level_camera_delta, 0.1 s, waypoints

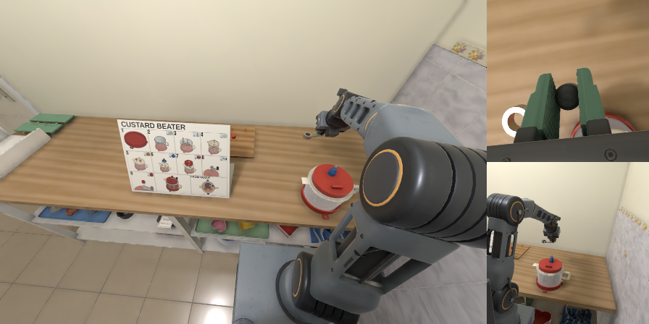R 308 401 510, 8 82 57, 99 -1 -12, 20. Base. Camera 627, 0 76 65, 100 0 0

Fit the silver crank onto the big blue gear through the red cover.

R555495416497521500480 B500500500
